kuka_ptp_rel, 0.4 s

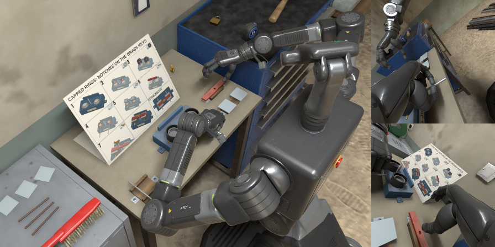R joints 101 77 -116 116 116 -16 -35, 454 -233 120, 27 30 -91, 61 68 41, 68, tips 15 5 125, 24 88 126, 6 89 125, -10 40 66, -22 39 60. L joints 43 25 -57 119 65 -68 -14, 317 -60 55, 0 -19 -98, -5 98 -19, 0, tips 18 -37 106, 20 -53 108, 6 -45 65, -10 -42 58, -22 -41 52. Torso joints 306. Base. Camera -118 660 1157, 39 -48 -78, -77 -63 0

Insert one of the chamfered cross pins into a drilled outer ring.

R: PTP_REL {A1 -0.08, A2 0.05, A3 0.07, A4 -0.02, A5 0.16, A6 -0.03, A7 -0.19}
R: GRIP(68.0)
L: PTP_REL {A1 0.04, A2 -0.29, A3 -0.09, A4 -0.94, A5 0.10, A6 0.28, A7 -0.66}
L: SET_thumb({thumb_x -0.1, thumb_y 3.4, thumb_z 0.8})
L: SET_index({index_x -0.7, index_y -1.1, index_z 0.8})
L: SET_middle({middle_x 0.0, middle_y 0.0, middle_z 2.0})
L: SET_ring({ring_x 0.1, ring_y 1.1, ring_z 0.7})
L: SET_little({little_x 0.7, little_y 0.5, little_z 1.5})
